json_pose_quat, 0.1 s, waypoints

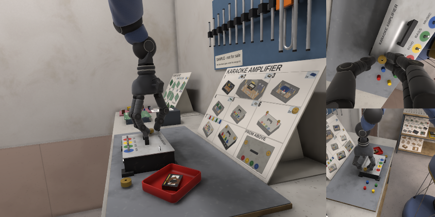R 683 12 85, -1 0 -100, -100 -7 1, 24, tips 0 -24 177, 15 23 178, -15 23 178. Base. Camera 419 -614 252, 45 88 -16, 88 -46 -7
{"arm": {"position": [0.683, 0.012, 0.085], "rotation": [0.002, 0.733, -0.681, -0.002], "gripper": 0.024, "thumb": [0.000, -0.024, 0.177], "index": [0.015, 0.023, 0.178], "middle": [-0.015, 0.023, 0.178]}, "base": [0.000, 0.000, 0.000]}

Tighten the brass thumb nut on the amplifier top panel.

{"arm": {"position": [0.682, 0.014, 0.085], "rotation": [0.001, 0.905, -0.426, 0.000]}}
